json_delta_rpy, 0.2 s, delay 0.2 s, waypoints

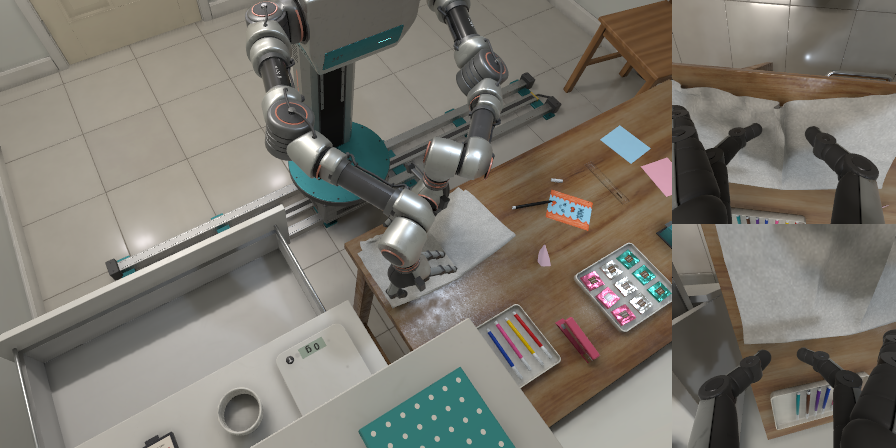R 786 -250 819, 12 20 -97, -3 98 19, 29, tips 0 -24 145, 23 103 129, 0 23 147, -23 102 129. L 633 -108 801, 6 -5 -100, -1 100 -5, 50, tips 0 34 145, 23 -102 130, 0 -33 146, -23 -103 129. Base. Camera 1056 -612 1857, -43 24 -87, 48 88 1

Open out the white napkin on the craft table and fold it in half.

{"right": {"position": {"x": 0.1, "y": -0.2, "z": -0.4}, "rotation": {"roll": -0.4, "pitch": 0.0, "yaw": 0.0}, "grip": 0.24, "thumb": {"thumb_x": 0.0, "thumb_y": -0.4, "thumb_z": 0.1}, "index": {"index_x": 0.0, "index_y": -0.1, "index_z": 0.1}, "middle": {"middle_x": 0.0, "middle_y": 0.1, "middle_z": -0.2}, "ring": {"ring_x": 0.0, "ring_y": 0.2, "ring_z": -0.2}}, "left": {"position": {"x": -8.5, "y": 6.5, "z": 7.5}, "rotation": {"roll": -10.4, "pitch": 0.1, "yaw": -0.4}, "grip": 0.40, "thumb": {"thumb_x": 0.0, "thumb_y": -0.1, "thumb_z": -0.2}, "index": {"index_x": 0.0, "index_y": -1.5, "index_z": -1.6}, "middle": {"middle_x": 0.0, "middle_y": -0.6, "middle_z": -0.4}, "ring": {"ring_x": 0.0, "ring_y": -0.1, "ring_z": -0.2}}}
